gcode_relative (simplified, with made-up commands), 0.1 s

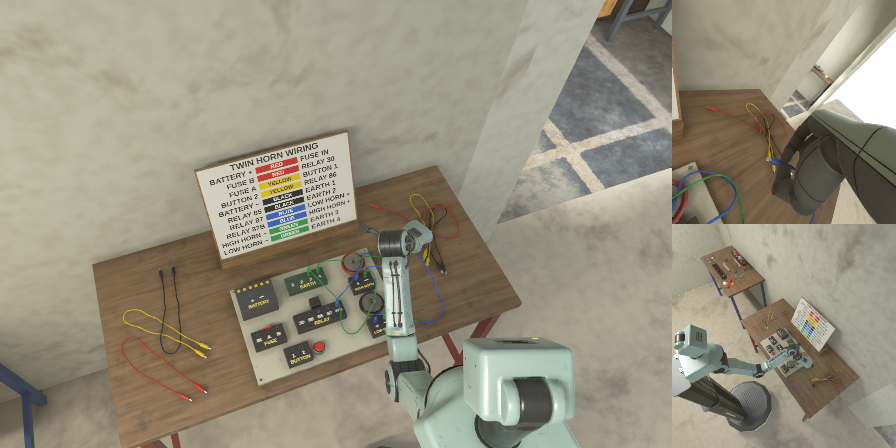R 653 -226 172, 7 -4 -100, 44 -89 7, 0, tips 23 44 128, 25 67 131, 8 54 76, -13 51 67. Base. Camera -64 308 1574, 52 -21 -83, -34 -94 3

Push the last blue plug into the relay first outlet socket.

G91 G1 X-2.2 Y22.1 Z3.8 A-1.5 B1.7 C5.0 S0.0
M100 (thumb) 1.0 1.1 0.0
M100 (index) 0.9 -1.0 -0.1
